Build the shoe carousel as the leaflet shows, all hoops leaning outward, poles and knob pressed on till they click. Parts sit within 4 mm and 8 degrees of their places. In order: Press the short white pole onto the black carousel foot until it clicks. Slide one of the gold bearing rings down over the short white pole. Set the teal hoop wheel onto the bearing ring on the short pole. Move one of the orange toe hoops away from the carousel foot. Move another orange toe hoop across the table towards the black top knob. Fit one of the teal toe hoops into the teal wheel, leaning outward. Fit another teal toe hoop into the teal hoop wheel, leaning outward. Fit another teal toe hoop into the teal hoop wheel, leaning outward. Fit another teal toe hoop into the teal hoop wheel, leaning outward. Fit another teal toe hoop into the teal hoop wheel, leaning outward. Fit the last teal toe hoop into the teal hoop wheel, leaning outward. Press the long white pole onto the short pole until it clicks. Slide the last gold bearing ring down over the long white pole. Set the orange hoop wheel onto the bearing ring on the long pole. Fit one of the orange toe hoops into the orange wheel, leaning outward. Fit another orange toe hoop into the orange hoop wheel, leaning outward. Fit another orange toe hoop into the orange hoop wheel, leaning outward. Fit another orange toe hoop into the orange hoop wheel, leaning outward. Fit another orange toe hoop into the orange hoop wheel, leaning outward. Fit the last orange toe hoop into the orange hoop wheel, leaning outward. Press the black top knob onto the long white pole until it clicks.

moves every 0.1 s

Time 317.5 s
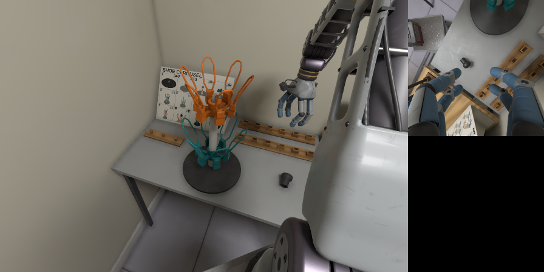C545 R577615388490598480468516594051t518466647i518534647m482534647r482466647e557496327 E481544

R512534497488487509500
R512534496488487509500
R512535496489487510500
R511536496490487511500
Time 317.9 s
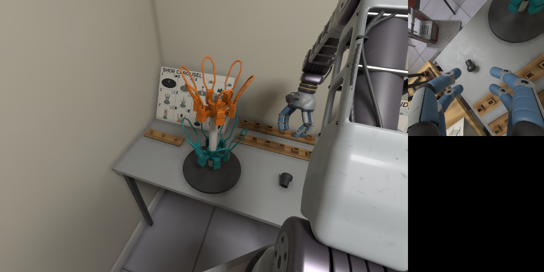C544 R582629386482591462449524583051t518466647i518534647m482534647r482466647e564511339 E481544

R511537496491487512500
R510537496491488513500
R511537496492488514500
R511538496492488514500
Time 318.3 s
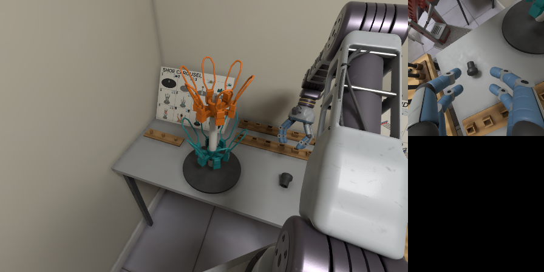C545 R586644384473581448431522569051t518466647i518534647m482534647r482466647e572531348 E481544

R510538496493488514500
R510540495494489515500
R510540494495490516500
R509540494496490516500
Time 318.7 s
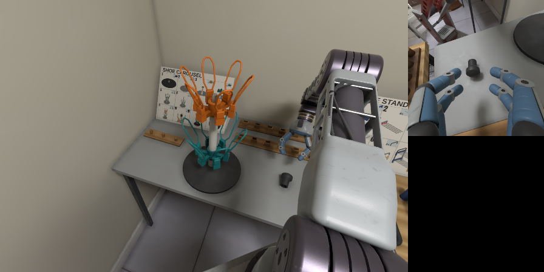C545 R590660381466570437418511556051t518466647i518534647m482534647r482466647e578554354 E481544

R506536495497491514500
R505530495498492512500
R503517496499496507500
R501507498
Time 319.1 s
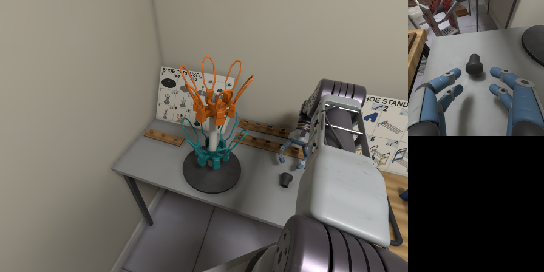C545 R591669379462563432413500548051t518466647i518534647m482534647r482466647e581573354 E481544

R500500500500500500500
hold
hold
R497502492504501497500
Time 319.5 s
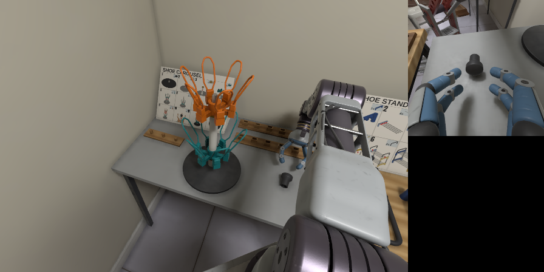C545 R591670379462563432412500548051t518466647i518534647m482534647r482466647e581573354 E481544

R494505483508502496500
R491510477507501496500
R490518479
R490518483
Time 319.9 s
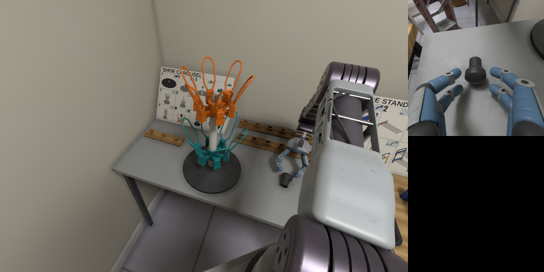C544 R588674372465569437413500549051t518466647i518534647m482534647r482466647e581561353 E481544

R493514488
R496507493
hold
hold
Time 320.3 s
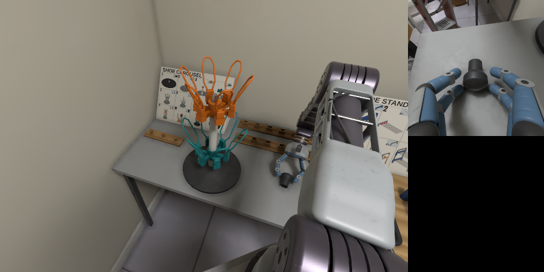C545 R586678368465569437413500549051t518466647i518534647m482534647r482466647e581561354 E481544

Rt500502500i500498500m500498500r500502500
Rt500505500i500495500m500495500r500505500
Ri500495500m500495500r500505500
Rt500505500i500495500m500494500r500506500
Rt500505500i500495500m500494500r500506500
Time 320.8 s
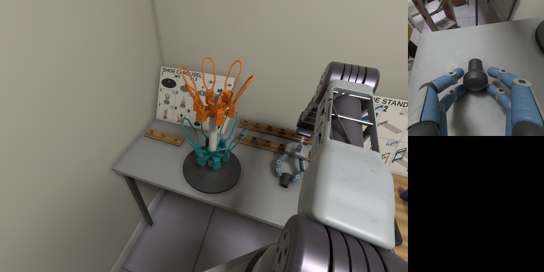C544 R586678368465569437413500549040t518472647i518528647m482528647r482472647e581561354 E481544

Rt500505500i500495500m500494500r500506500
Rt500505500i500495500m500494500r500506500
Rt500502500i500494500m500499500r500502500
Rt500507498i500489497m500488496r500512496
Rt500524490i500467484m500465483r500535483
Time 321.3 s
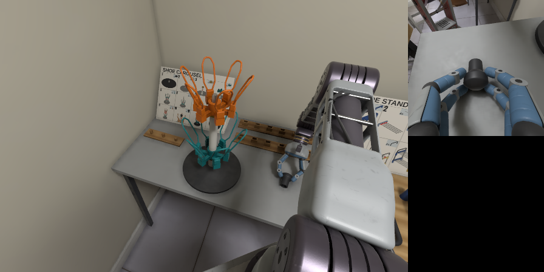C544 R586678369465569437413500549032t518475647i518524647m482525647r482476647e581561354 E481544

Rt500535481i500453470m500451469r500549469
Rt500534481i500452468r500549467
Rt499528486i500460477m500462478r500539477
Rt498526488i500461479m500464480r500537479
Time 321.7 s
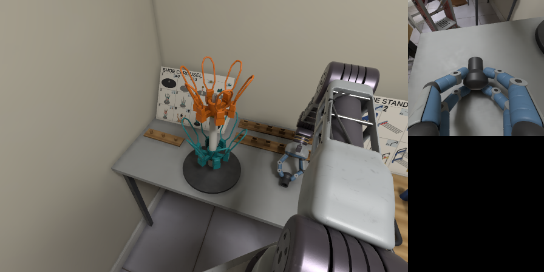C545 R586678368465569437413500549024t520480645i518521645m482518645r482481645e581561354 E481544

hold
hold
R500492500
R500484500
R500480500
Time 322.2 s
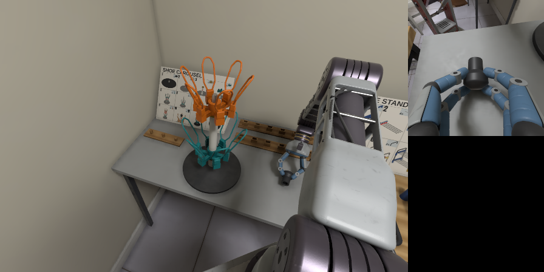C544 R586674369465570437413500549025t520480645i518521645m482518645r482481645e580559353 E481544

R500484500
R500490500
hold
hold
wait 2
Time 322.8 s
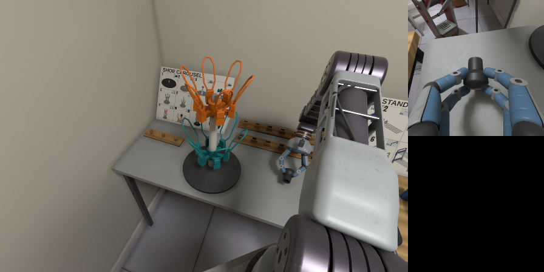C545 R586670368465569437413500549025t520480645i518521645m482518645r482481645e580555353 E481544

R498485502499501496500
R496468505498502490500
R494452508499503485500t498528486i501459477m501461477r501540477
R492448510499502483500i501459477m501461477r501540477
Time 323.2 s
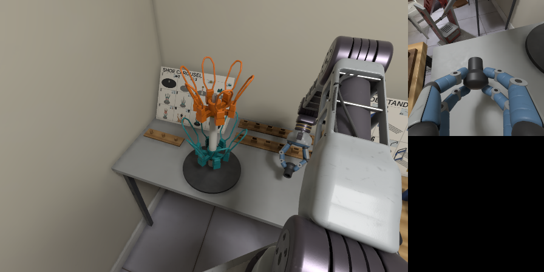C544 R585662370470571437414509551025t520480645i518521645m482518645r482481645e576544352 E481544

R489444511500502483500i501459477m501462477r501539477
R488445512501502483500t499530485i501457474m501459474r501542474
R487444512503503483500t499533481i501453469m501455469r501546468
R486445513505503483500t498536478i501449464m501451464r501549463
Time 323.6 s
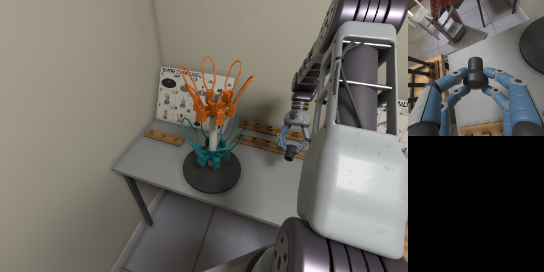C545 R581637375488579439422530555024t520480645i518521645m482518645r482481646e565524347 E481544

R485445512506503483500i501449464m501452464r501549463
R485445512507503483500i501449464m501451463r501549463
R483445512508504484500i501449464m501451463r501549463
R482445512509504485500
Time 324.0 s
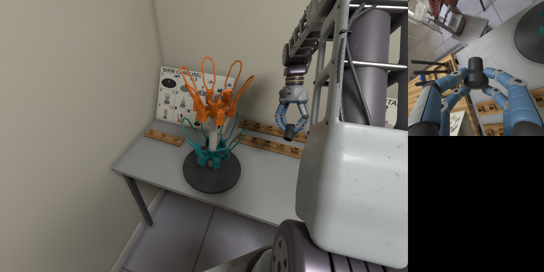C544 R575615381505585448434542562024t519481644i518521645m482518646r482482645e553506338 E481544

R481447511510504486500
R480447511512504486500
R479447510513504486500
R478448510514504487500
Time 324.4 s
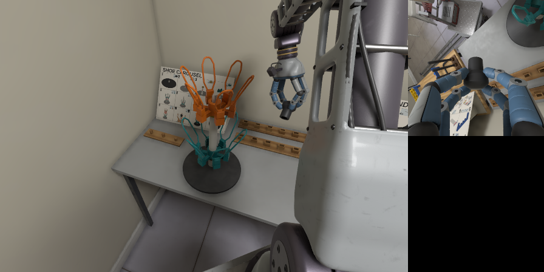C544 R567593385520590462446543572024t519481644i518521645m482518646r482482645e543492326 E481544

R476449510514505488500t498535479i501449464m501451463r501549463
R474450510515505489500i501449464m501451463r501549463
R472451509516505490500i501449464m501451463r501549463
R470453508517505491500i501449464m501451463r501549463
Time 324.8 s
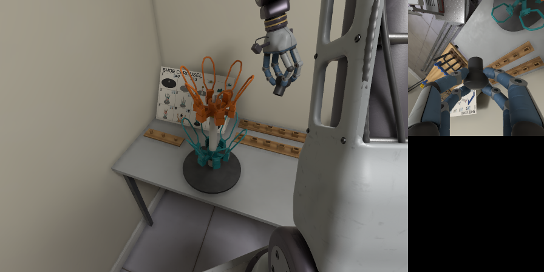C545 R557572390533592479458534584024t519481644i518521645m482518646r482482645e535483313 E481544

R466455507517504492500i501449464m501451463r501549463
R462458506516504493500i501449464m501451463r501549463
R457463503516503494500i501449464m501451463r501549463
R452471501515502495500i502449464m502451463r502549463
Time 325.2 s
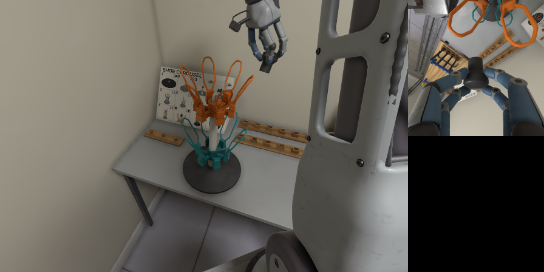C545 R542555393542591499466517592024t519481644i518521645m482518646r482482645e528477302 E481544

R447483497513502495500i502449464m502451463r502549463
R446497494511501495500i502449464m502451463r502549463
R447512490508501494500t498533482i502451468m502453466r502547466
R451523487506502494500t498528486i502457475m502459474r502541474
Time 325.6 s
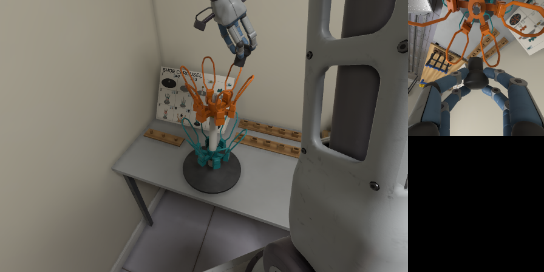C544 R521552391549586513468504595024t519481644i518521645m482518646r482482645e520475297 E481544

R457534487505503493500t498525489i502461479m502463478r502537478
R465537486504503493500i502461479m502463478r502537478
R475534489503503494500i502461479m502463478r502537478
R484526492503503495500i502461479m502463478r502537478
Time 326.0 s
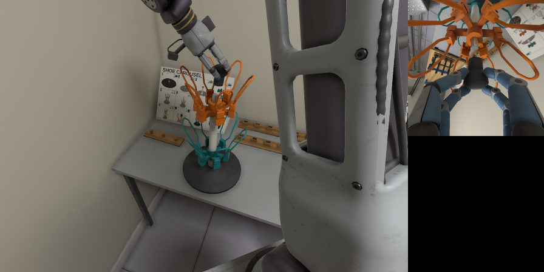C545 R506566386558580515473502596025t519480645i518521645m482518646r482481646e511478300 E481544

R492515496t498528487i502459477m502461476r502540476
Rt498526488i502461479m502463478r502537478
Ri502461479m502463478r502537478
Ri502461479m502463478r502537478
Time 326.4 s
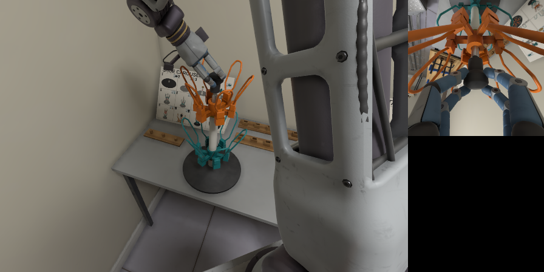C544 R504570385560578516474501597025t519480645i518521645m482518646r482481646e509480301 E481544

Ri503461479m503463478r503537478
Ri503461479m503463478r503537478
Ri503461479m503463478r503537478
Ri503461479m503463478r503537478
R500500500500500499500i503461479m503463478r503537478
R498503499500500496500i503461479m503463478r503537478
R497506499501500493500i503461479m503463478r503537478
R497505499501500494500i503461479m503463478r503537478
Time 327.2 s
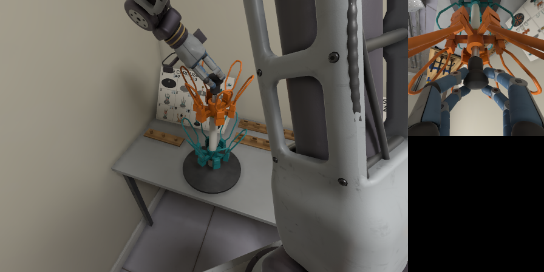C545 R504571385564575516474501597025t519480645i518521645m482518646r482481646e507481302 E481544

Ri503461479m503463478r503537478
Ri503461479m503463478r503537478
Ri503461479m503463478r503537478
Ri503461479m503463478r503537478
Ri503461479m503463478r503537478
Ri503461479m503463478r503537478
Ri503461479m503463478r503537478
R500501500i503461479m503463478r503537478
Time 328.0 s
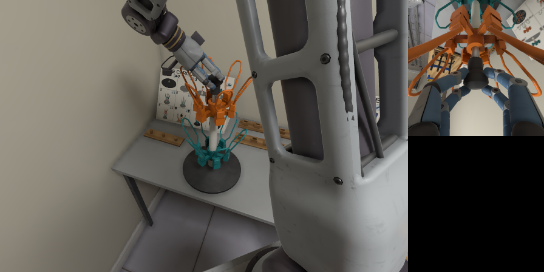C545 R503571385566573516474502597025t519480645i518521645m482518646r482481646e506481303 E481544

R500504500501500499500i503461479m503463478r503537478
R500509500i503461479m503463478r503537478
R499513500501500499500i503461479m503463478r503537478
R500515501i503461479m503463478r503537478
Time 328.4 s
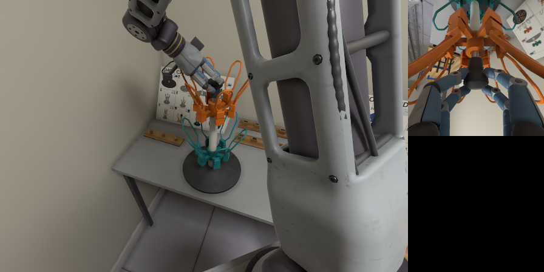C544 R503575385567572517474501597025t519480645i518521645m482518646r482481646e505482304 E481544

R500515500i503461479m503463478r503537478
R500515500i503461480m503463478r503537478
R499510500i504461480m504463478r503538478
Ri504461479m504463478r504537478
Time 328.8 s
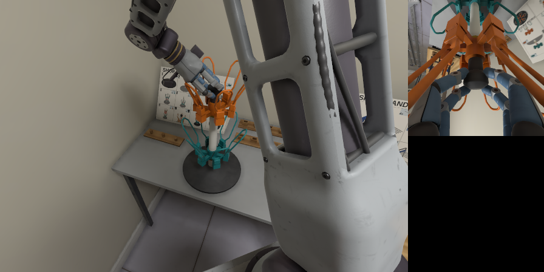C544 R503579385567572517474500597024t519480645i518521645m482518646r482481646e504483306 E481544

Rt498529485i503457475m503459473r503542473
Rt498533482i503453470m503455468r503546468
Rt498536479i503449465m503451463r503549462
Ri503450465m503451463r503549462
Ri503450465m503451463r503549462
R500503500i503450465m503451462r503549462
R500504500i503450465m503451462r503549462
R500507500i503450465m503451462r503549462
R500512500i503450465m503451462r503549462
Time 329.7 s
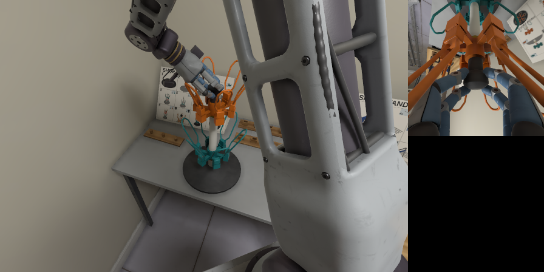C544 R503579385567572518474500597023t519481644i518520645m482518645r482481645e504484306 E481544

R500516500t499536478
R500518500
R500519500
hold
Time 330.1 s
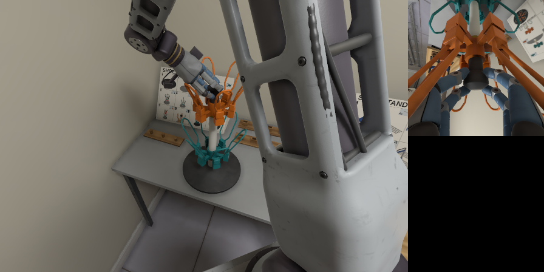C544 R503580385568571518474500597022t520481644i518520644m482518645r482481645e503484307 E481544

hold
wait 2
R500514501
R500509501
R500504500
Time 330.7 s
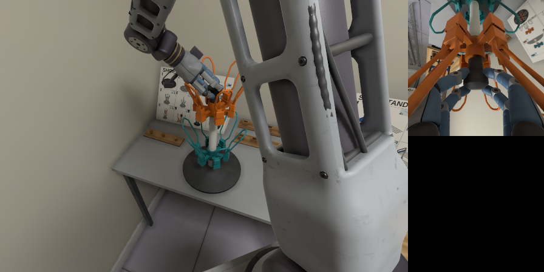C544 R503579385568571518474500597022t520481644i518520644m482518645r482481645e503484307 E481544

R500500500
hold
hold
R499500500
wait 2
R500498500
R500497500
hold
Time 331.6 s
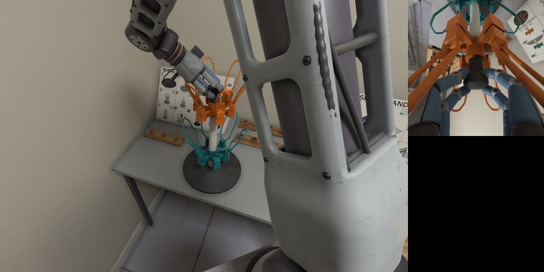C545 R503579385567572518474500597022t520481644i518520644m482518645r482481645e504483306 E481544

R499497500
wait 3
R499498500t498539474i500446456m500447454r500553454
Rt498532482i500454470m500454468r500546468
R499499500t499512496i500481494m500482493r500518493
Rt500499500i500500501m500501500r500500501
Rr500499500
Rt500500499i500500499m500501500
R500500500i500500499m500501500r500500499
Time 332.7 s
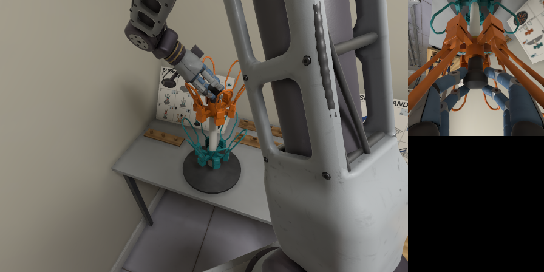C545 R503579385567572517474501597029t521478645i518523645m482519646r482479646e504483306 E481544

Rt499499499i500502499m500503500r500498499
Rt499493500i500507500m500511500r500490500
Rt498486502i500512501m500518501r500484501
Rt498481502i500515501m500519501r500481501
Rt499488501m500512500r500488500
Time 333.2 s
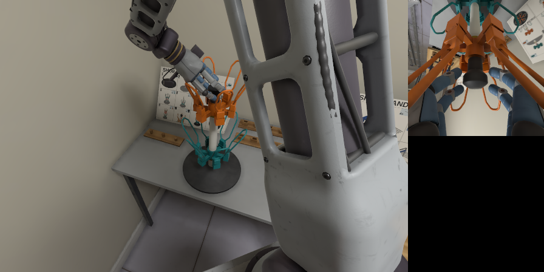C544 R503579385567572517474501597054t519464646i518534646m482535646r482465646e504483306 E481544

Rt500496500m500505500r500495500
Rt500501500
hold
hold
R500488500t500501500i500499500m500499500r500501500
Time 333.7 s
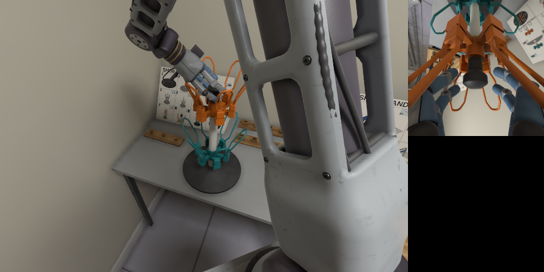C545 R503579385567572517474501597064t518460646i518540646m482540646r482460646e504483306 E481544

R500474500t500510499i500486498m500486498r500514498
R500460500t500501500i500499500m500499500r500501500
R500455501t500499501i500502501m500501501r500499501
R500454501i500505501m500505501r500495501
